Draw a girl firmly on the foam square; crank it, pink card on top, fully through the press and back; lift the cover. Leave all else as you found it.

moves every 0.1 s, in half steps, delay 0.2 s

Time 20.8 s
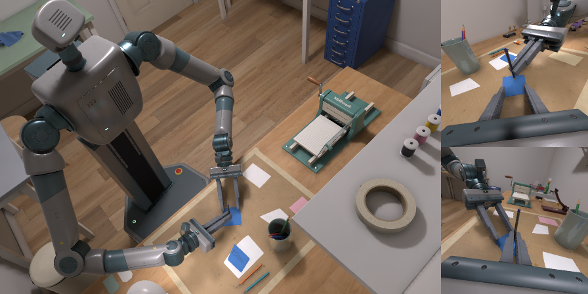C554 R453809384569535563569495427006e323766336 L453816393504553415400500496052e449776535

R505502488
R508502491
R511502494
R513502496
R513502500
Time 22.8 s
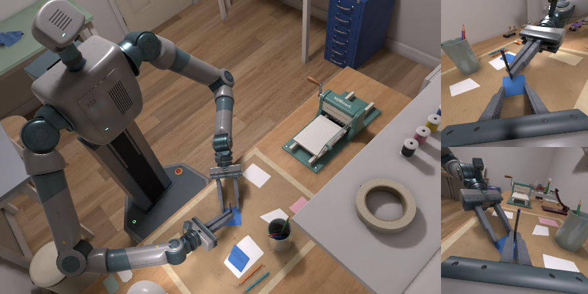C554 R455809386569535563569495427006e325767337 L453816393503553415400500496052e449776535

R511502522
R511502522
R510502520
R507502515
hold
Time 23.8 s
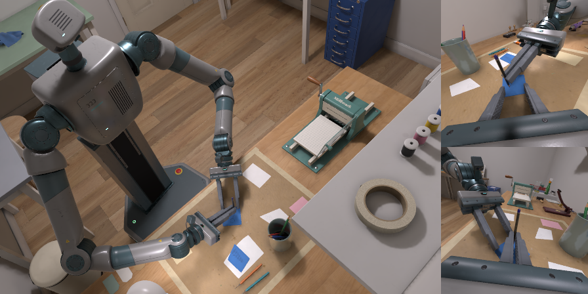C554 R457809391569535563569495427006e328767338 L453816393503553415400500496052e449776535

R479502498
R477502499
R479502500
R484502501
R491502499
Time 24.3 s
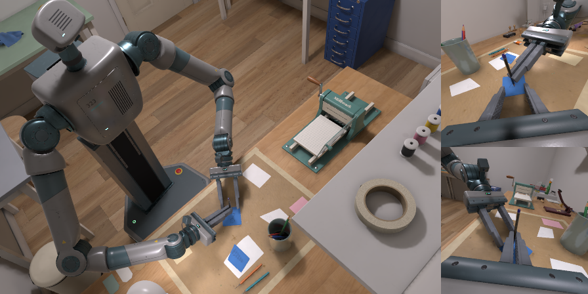C554 R453809391569535563569495427006e324767337 L453816393503553415400500496052e449776535

R500502492
R506502486
R509502482
R510502480
R512502479
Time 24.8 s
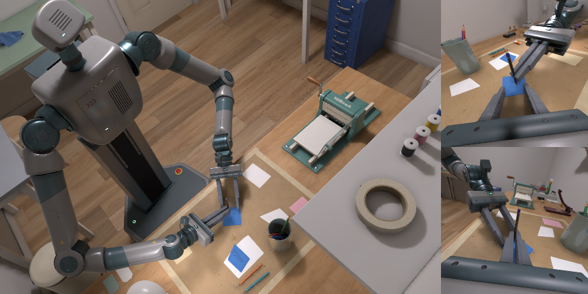C554 R452809390569535563569495427006e323767337 L453816393504553415400500496052e449776535

R512502477
R510496484
R504492492
R498490501
R494492506
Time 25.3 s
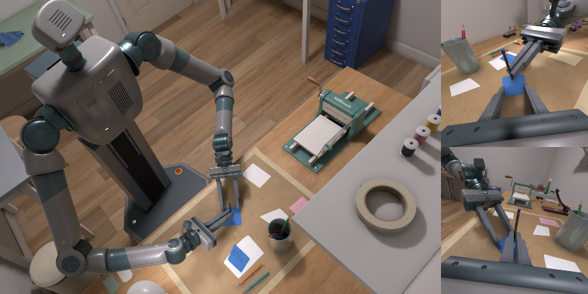C554 R454809386569535563569495428006e325767337 L453816393504553415400500496052e449776535

R494500508
R494508506
R491510505
R485504507
R482502508
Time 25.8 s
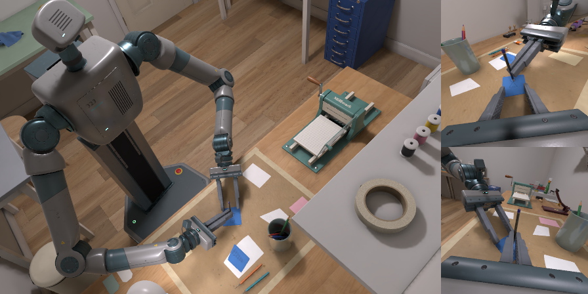C554 R454808386569535563569495427006e324766336 L453816393504553415400500496052e449776535

R479502507
R483502505
hold
hold
hold
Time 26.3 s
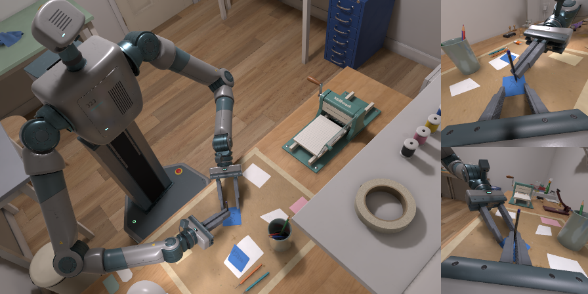C554 R451809388569535563569495427006e322767336 L453816393504553415400500496052e449776535

hold
R498496501
R499492498
R504490486
R511492474
R512496471
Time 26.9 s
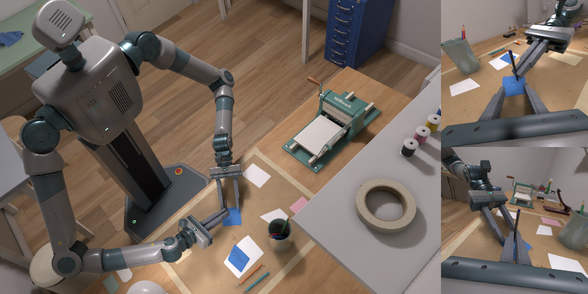C554 R450808388569535563569495427006e321766336 L453816393503553415400500496052e449776535

R509498476
R506504486
R502508493
R497508503
R492506509
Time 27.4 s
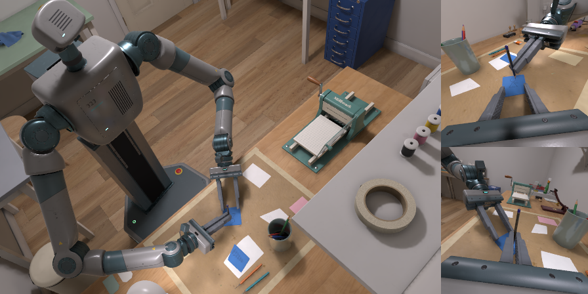C554 R452808383569535563569495427006e323766336 L453816393504553415400500496052e449776535

R492502513
R490502514
R489502512
R487502511
hold
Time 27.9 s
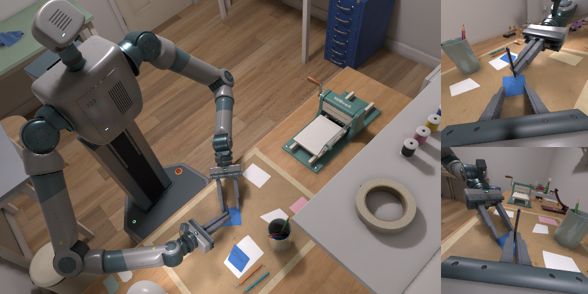C554 R452809384569535563569495427006e322766336 L453816393504553415400500496052e449776535

R492502502
R496502495
R498502486
R502502480
R507502481
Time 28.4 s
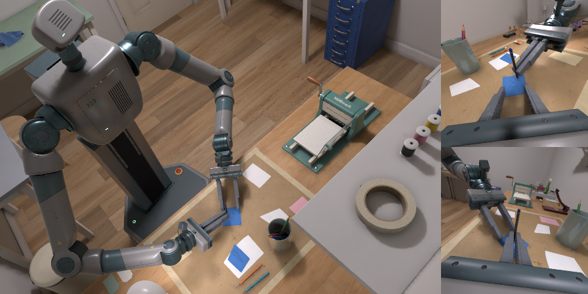C554 R450809385569535563569495427006e321767336 L453816393504553415400500496052e449776535

R511502488
R514502498
R515502500
R514502498
R512502492
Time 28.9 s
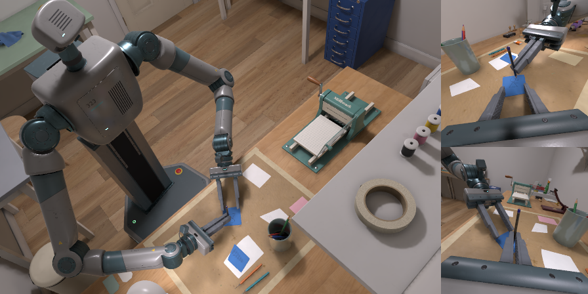C554 R452809383569535563569495428006e322766336 L453816393504553415400500496052e449776535

R510502491
R509502495
R509502503
R511502507
R511502507
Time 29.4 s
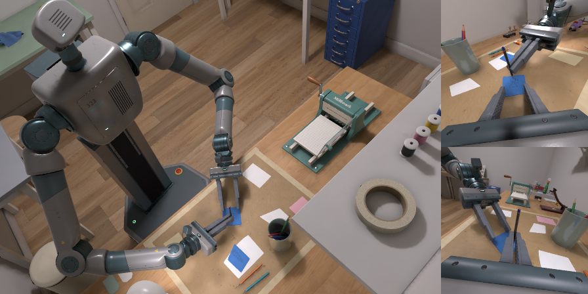C554 R455809382569535563569495428006e325767337 L453816393503553415400500496052e449776535

R513502502
R514502498
R513502502
R511502507
R507502515
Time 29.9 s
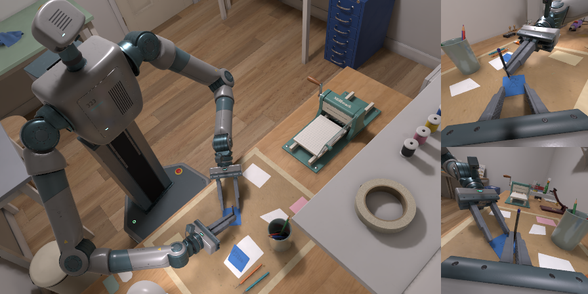C554 R457809383569535563569495428006e328767337 L453816393503552415400500496052e449776535

R502502518
R498502515
hold
R492502502
R489502497
